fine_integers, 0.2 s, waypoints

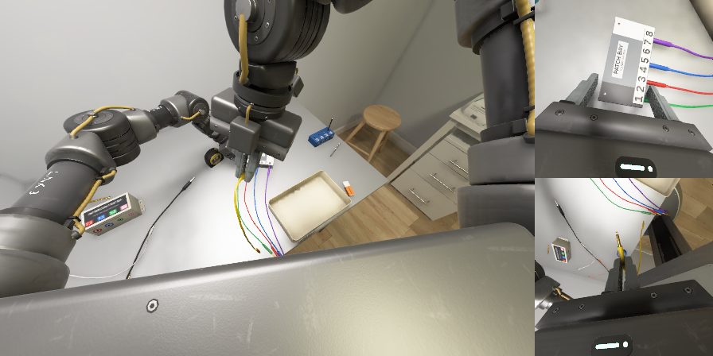R 292 6 349, -15 26 -95, -52 -84 -14, 7. L 592 11 22, -16 -58 -80, -96 27 0, 86. Base. Head -8 58. Camera 118 -8 607, 52 -7 -85, -14 -99 0
29194,617,34890,-28121,7665,3189,660,59203,1125,2160,15498,-20569,5247,8568,0,0,0,-1381,10200

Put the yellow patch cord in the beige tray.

30043,-3171,37565,-27674,9358,3133,0,59232,1064,2135,15510,-20570,5238,8568,14,0,4,-1367,10202
